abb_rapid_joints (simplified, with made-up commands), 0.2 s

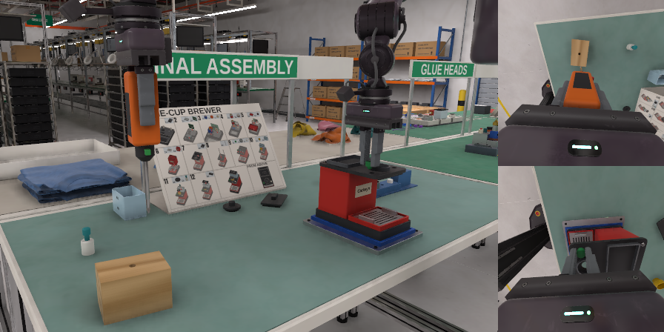R joints 97 5 -115 113 -65 -3 -60, 314 19 187, -1 -1 -100, 97 -26 0, 16. L joints 124 60 -138 80 -76 20 -9, 502 468 306, 0 -1 -100, 91 -42 0, 42. Torso joints 888. Base. Camera 4 858 374, 59 -77 -23, -79 -61 1
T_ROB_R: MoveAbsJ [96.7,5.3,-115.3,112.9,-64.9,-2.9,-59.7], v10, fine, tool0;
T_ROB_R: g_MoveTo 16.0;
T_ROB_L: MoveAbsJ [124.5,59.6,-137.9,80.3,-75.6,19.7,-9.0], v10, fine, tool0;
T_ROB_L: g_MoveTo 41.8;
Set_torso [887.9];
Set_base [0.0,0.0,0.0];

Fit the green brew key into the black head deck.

T_ROB_R: MoveAbsJ [96.6,5.3,-115.2,113.0,-64.9,-3.1,-59.4], v10, fine, tool0;
T_ROB_R: g_MoveTo 7.7;
T_ROB_L: MoveAbsJ [121.7,59.2,-138.1,73.7,-74.7,20.6,-15.0], v200, fine, tool0;
T_ROB_L: g_MoveTo 32.0;
Set_base [0.0,-0.1,0.0];
